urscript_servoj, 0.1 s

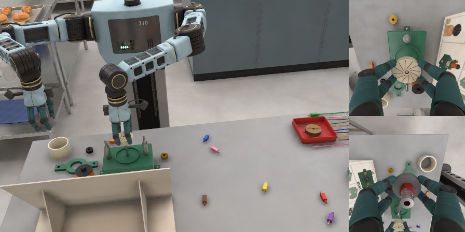R joints 108 62 -100 99 -81 94 35, 482 -312 220, 0 1 -100, -100 -1 0, 40, tips 19 -28 131, 19 28 130, -19 28 131, -19 -28 131. L joints 96 -3 -99 58 -80 85 60, 519 -59 159, 0 0 -100, 100 0 0, 40, tips 19 28 130, 19 -28 131, -19 -29 131, -19 28 131. Torso joints 687. Base. Camera 1477 76 885, -82 3 -57, 8 99 -6
servoj([1.8779, 1.0891, -1.7501, 1.7235, -1.4160, 1.6375, 0.6184]) # right
rq_move(163) # right
set_thumb([0.019, -0.028, 0.131]) # right
set_index([0.019, 0.028, 0.130]) # right
set_middle([-0.019, 0.028, 0.131]) # right
set_ring([-0.019, -0.028, 0.131]) # right
servoj([1.6767, -0.0603, -1.7259, 1.0067, -1.3978, 1.4904, 1.0518]) # left
rq_move(164) # left
set_thumb([0.019, 0.028, 0.130]) # left
set_index([0.019, -0.028, 0.131]) # left
set_middle([-0.019, -0.029, 0.131]) # left
set_ring([-0.019, 0.028, 0.131]) # left
set_torso([0.687])
set_base([0.000, 0.000, 0.0000])

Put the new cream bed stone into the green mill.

servoj([1.8787, 1.0892, -1.7496, 1.7237, -1.4155, 1.6385, 0.6187]) # right
rq_move(196) # right
set_thumb([0.019, -0.013, 0.127]) # right
set_index([0.025, 0.006, 0.123]) # right
set_middle([-0.013, 0.006, 0.124]) # right
set_ring([-0.013, -0.006, 0.124]) # right
servoj([1.6241, -0.0637, -1.7575, 1.0048, -1.4272, 1.4364, 1.0539]) # left
rq_move(197) # left
set_thumb([0.018, 0.014, 0.127]) # left
set_index([0.019, -0.007, 0.124]) # left
set_middle([-0.019, -0.007, 0.124]) # left
set_ring([-0.019, 0.006, 0.124]) # left
set_base([0.000, 0.000, 0.0001])
